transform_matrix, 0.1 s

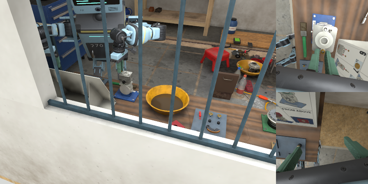R 495 -284 167, -1 -1 -100, 0 -100 1, 110. L 572 159 178, 1 0 -100, 89 -46 1, 15. Base. Camera 1686 266 846, -80 0 -60, 0 100 -1
right matrix: 1.000 0.001 -0.014 0.495 0.001 -1.000 -0.005 -0.284 -0.014 0.005 -1.000 0.167; gripper: 0.110
left matrix: 0.461 0.888 0.007 0.572 0.888 -0.461 0.000 0.159 0.003 0.007 -1.000 0.178; gripper: 0.015
base: 0.000 0.000 0.000

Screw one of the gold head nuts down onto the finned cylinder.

right matrix: 1.000 0.001 -0.014 0.495 0.000 -1.000 -0.005 -0.284 -0.014 0.005 -1.000 0.167
left matrix: -0.036 0.999 0.006 0.575 0.999 0.036 0.004 0.159 0.003 0.007 -1.000 0.178
